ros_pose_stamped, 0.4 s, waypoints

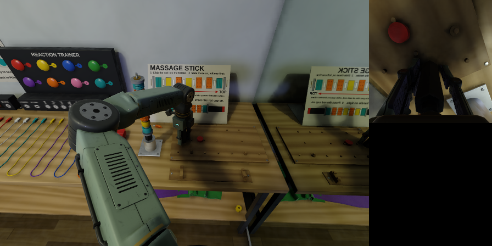R 792 137 20, 0 0 -100, -94 35 0, 40. Base. Head 11 42. Camera 238 17 623, 73 15 -67, 20 -98 0
pose: {position: {x: 0.7925, y: 0.1367, z: 0.0204}, orientation: {x: -0.570, y: 0.821, z: 0.002, w: 0.001}}
gripper: {position: 0.0396}
base: {forward: 0.0000, left: 0.0000, turn_left: 0.000}
head: {pan: 0.201, tilt: 0.728}

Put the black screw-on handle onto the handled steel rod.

pose: {position: {x: 0.7926, y: 0.1367, z: 0.0207}, orientation: {x: -0.570, y: 0.821, z: 0.002, w: 0.001}}
gripper: {position: 0.0000}
base: {forward: -0.0001, left: 0.0000, turn_left: 0.000}
head: {pan: 0.199, tilt: 0.728}
